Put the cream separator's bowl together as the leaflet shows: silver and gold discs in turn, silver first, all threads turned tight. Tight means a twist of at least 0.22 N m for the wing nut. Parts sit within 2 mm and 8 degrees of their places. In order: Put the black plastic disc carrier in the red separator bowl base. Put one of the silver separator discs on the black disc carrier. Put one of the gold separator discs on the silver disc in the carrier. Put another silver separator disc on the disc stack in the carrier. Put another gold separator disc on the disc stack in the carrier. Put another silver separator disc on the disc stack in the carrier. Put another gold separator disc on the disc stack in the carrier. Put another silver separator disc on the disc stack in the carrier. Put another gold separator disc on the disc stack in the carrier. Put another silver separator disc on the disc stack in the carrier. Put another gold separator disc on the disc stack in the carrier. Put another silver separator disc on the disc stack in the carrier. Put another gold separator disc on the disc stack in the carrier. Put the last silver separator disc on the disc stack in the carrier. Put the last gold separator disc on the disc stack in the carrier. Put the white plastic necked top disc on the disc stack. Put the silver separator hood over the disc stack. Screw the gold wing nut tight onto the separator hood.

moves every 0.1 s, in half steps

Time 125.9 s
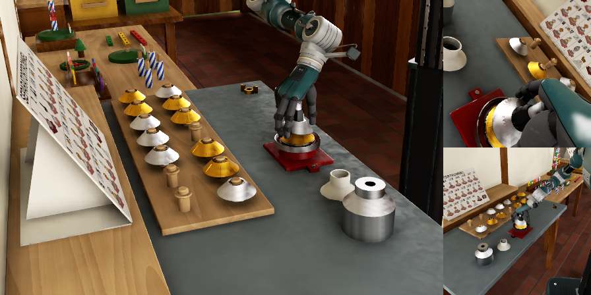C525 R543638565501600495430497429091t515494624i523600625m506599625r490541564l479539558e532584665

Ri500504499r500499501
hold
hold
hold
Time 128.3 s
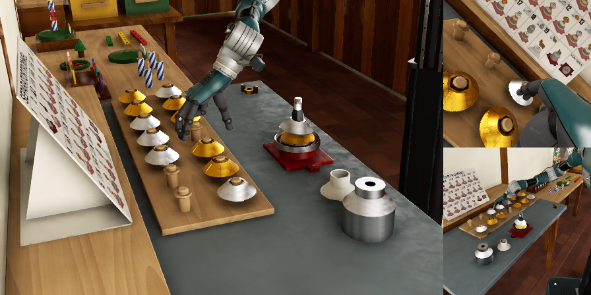C525 R489638560498600498411497455096t515488623i523606624m506606625r490540566l479539559e525578655

hold
hold
hold
R504528499t500505501i500492501m500495500
R506554498
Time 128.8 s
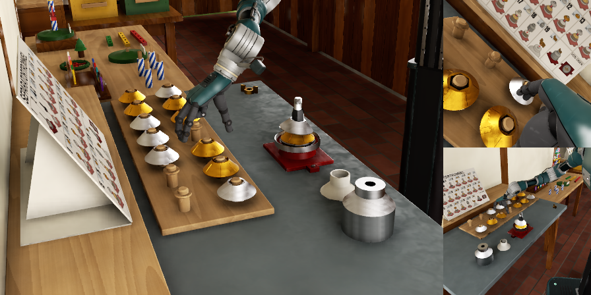C525 R489639560497600498411496455096t515488623i523606624m506606625r490540566l479539559e526579654

R506556498500498500500t499507501i500494501m500495500
R502540499t499503501m500499500
R502522501t500504501i500499501m500499500l500500499
Rt500501500i501500500m500497500l500500501
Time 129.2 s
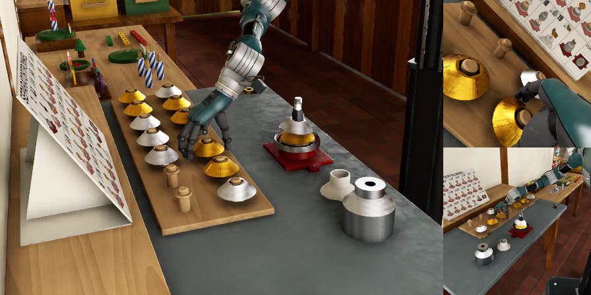C525 R490650560497600499411497454090t515495625i523598625m506601625r490540566l479539559e528583653

hold
R502498499
Rt500501500i500497500m500497500
Rt500505500i499494500m500495500l501500500
Rm500495500
